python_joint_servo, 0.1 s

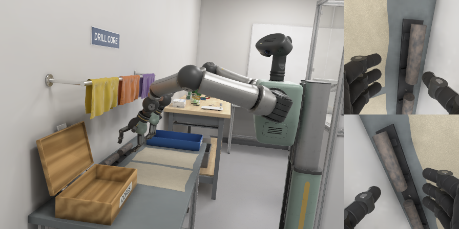R joints 111 17 -123 84 -51 -4 -9, 721 -94 130, 50 5 -86, -85 23 -48, 58, tips 0 -39 145, 23 37 147, 0 37 147, -23 37 147. L joints 107 22 -117 83 -60 -5 -26, 712 134 124, 45 2 -89, 89 3 45, 57, tips 0 39 145, 23 -36 146, 0 -36 146, -23 -36 146. Torso joints 697. Base. Camera 209 1460 534, 21 -96 -17, -97 -23 7
right.servo_j([1.943, 0.299, -2.153, 1.469, -0.888, -0.072, -0.162])
right.gripper.move(0.058)
right.move_thumb(0.000, -0.039, 0.145)
right.move_index(0.023, 0.037, 0.147)
right.move_middle(0.000, 0.037, 0.147)
right.move_ring(-0.023, 0.037, 0.147)
left.servo_j([1.875, 0.375, -2.034, 1.446, -1.049, -0.096, -0.456])
left.gripper.move(0.057)
left.move_thumb(0.000, 0.039, 0.145)
left.move_index(0.023, -0.036, 0.146)
left.move_middle(0.000, -0.036, 0.146)
left.move_ring(-0.023, -0.036, 0.146)
torso.move(0.697)
base.move(0.000, 0.000, 0.000)

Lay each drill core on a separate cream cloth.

right.servo_j([1.928, 0.256, -2.186, 1.369, -0.867, -0.005, -0.283])
right.gripper.move(0.059)
right.move_thumb(0.000, -0.038, 0.145)
left.servo_j([1.852, 0.335, -2.040, 1.360, -1.031, -0.075, -0.491])
left.gripper.move(0.058)
left.move_thumb(0.000, 0.038, 0.145)
torso.move(0.698)
